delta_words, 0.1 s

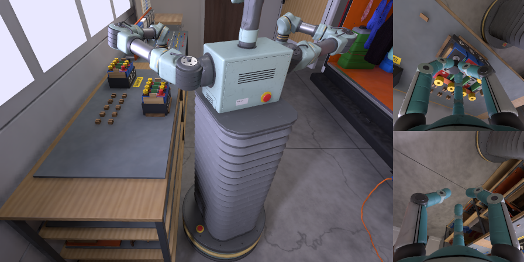R 472 498 1206, 0 100 0, -100 0 -2, 34, tips 0 -25 146, 22 12 147, -22 12 147. L -183 543 1172, 0 100 0, 92 0 -39, 14, tips 0 7 146, 17 -9 146, -17 -10 146. Base. Camera 729, 1 64 77, 100 -1 0

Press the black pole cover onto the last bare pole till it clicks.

R right 0 tipaway 0 open 1t500500500i500501500m499500500 L down 7 near 1 tipaway 0 close 14t500495498i488505495m513504494 B500500500
